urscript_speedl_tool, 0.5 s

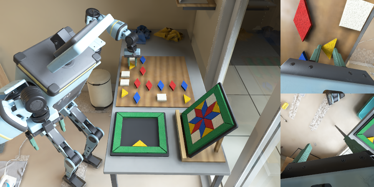R -358 737 561, 0 100 0, 67 0 74, 110. L -56 957 1388, 0 100 0, -100 0 1, 38. Base. Camera 988, 0 67 74, 100 0 0

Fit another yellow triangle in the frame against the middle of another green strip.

speedl(in_tool([0.000, 0.000, 0.000, 0.00, 0.00, 0.00]), a=5) # right
rq_move(0) # right
speedl(in_tool([0.024, -0.009, -0.051, 0.00, 0.00, 0.11]), a=5) # left
rq_move(180) # left
set_base([0.000, 0.000, 0.000])
